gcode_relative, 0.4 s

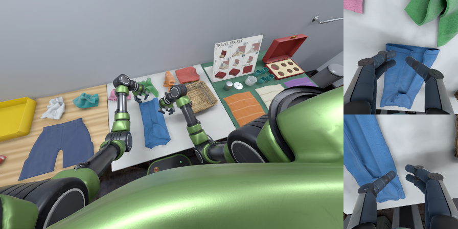R 459 -84 873, -1 0 -100, -15 -99 0, 20, tips 0 -19 146, 12 18 147, -12 18 146. L 627 63 849, 0 -2 -100, 10 -99 2, 20, tips 0 19 145, 12 -18 147, -12 -18 147. Base. Camera 93 -17 1602, 42 -12 -90, -27 -96 0

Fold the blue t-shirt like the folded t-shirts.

T1 G91 G1 X64.0 Y7.9 Z-4.9 A0.1 B0.1 C2.1 S20.2
T2 G91 G1 X1.5 Y18.0 Z-1.8 A0.6 B-0.1 C-1.5 S20.2
